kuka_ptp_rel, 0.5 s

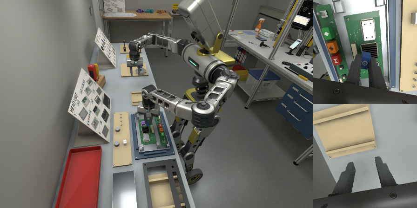R joints 80 68 -74 118 -91 97 -30, 380 -290 1032, 0 0 -100, 98 -19 0, 40. L joints 89 36 -99 105 87 -81 -54, 425 126 963, 1 0 -100, 84 -54 0, 15. Torso joints 470. Base. Camera 653 736 1645, -31 -70 -64, -93 37 5

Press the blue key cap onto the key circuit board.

L: PTP_REL {A1 -0.69, A2 -0.30, A3 0.31, A4 9.71, A5 -1.90, A6 -1.11, A7 29.24}
L: GRIP(0.0)
